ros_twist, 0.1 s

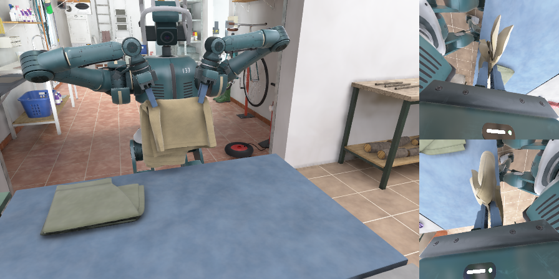R 262 -103 1117, 0 28 -96, -100 0 0, 7. L 258 79 1115, 0 -28 -96, 100 -1 0, 8. Base. Camera 1259 -236 1383, -87 31 -39, 33 94 1

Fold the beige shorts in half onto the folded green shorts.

right_twist: {linear: {x: 0.000, y: 0.000, z: 0.000}, angular: {x: 0.00, y: 0.00, z: 0.00}}
right_gripper: {position: 0.006}
left_twist: {linear: {x: 0.000, y: 0.000, z: 0.000}, angular: {x: 0.00, y: 0.00, z: 0.00}}
left_gripper: {position: 0.006}
cmd_vel: {linear: {x: 0.000, y: -0.175}, angular: {z: 0.00}}
